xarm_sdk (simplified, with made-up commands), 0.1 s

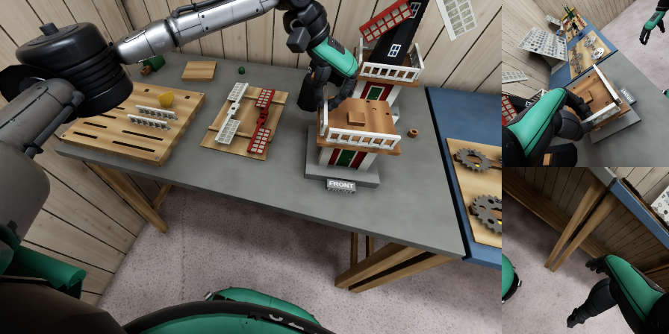R 115 -449 669, 1 1 -100, 100 0 1, 96, tips 15 -12 123, 21 106 124, 4 106 125, -13 107 122, -28 104 102. L 547 -10 997, 2 2 -100, -14 99 1, 4, tips 15 -36 124, 24 -55 125, 6 -56 125, -10 -43 56, -22 -42 50. Base. Head 17 49. Camera 115 23 1316, 55 19 -81, 29 -96 -3
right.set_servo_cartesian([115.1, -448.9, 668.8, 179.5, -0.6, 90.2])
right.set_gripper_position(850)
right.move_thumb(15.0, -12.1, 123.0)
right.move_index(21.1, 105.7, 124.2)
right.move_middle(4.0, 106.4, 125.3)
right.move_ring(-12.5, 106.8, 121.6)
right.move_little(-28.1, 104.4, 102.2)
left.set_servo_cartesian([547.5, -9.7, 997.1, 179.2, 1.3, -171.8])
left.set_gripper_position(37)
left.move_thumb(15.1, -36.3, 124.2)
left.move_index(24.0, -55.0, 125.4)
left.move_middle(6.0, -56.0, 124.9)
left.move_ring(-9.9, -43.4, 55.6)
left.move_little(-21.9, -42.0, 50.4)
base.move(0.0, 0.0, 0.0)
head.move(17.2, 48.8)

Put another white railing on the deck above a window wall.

right.set_servo_cartesian([115.1, -448.8, 668.8, 179.5, -0.6, 90.1])
right.move_thumb(14.9, -12.0, 123.1)
right.move_index(21.1, 105.6, 124.3)
right.move_middle(3.9, 106.3, 125.3)
right.move_ring(-12.6, 106.7, 121.6)
right.move_little(-28.2, 104.3, 102.2)
left.set_servo_cartesian([547.6, -9.8, 994.6, 179.2, 1.3, -171.8])
left.set_gripper_position(0)
left.move_thumb(15.1, -40.3, 123.2)
left.move_index(23.5, -52.5, 124.9)
left.move_middle(5.9, -53.9, 124.2)
left.move_ring(-10.1, -43.6, 55.4)
left.move_little(-21.5, -42.0, 50.3)
base.move(0.0, -0.2, 0.0)
head.move(17.1, 48.7)
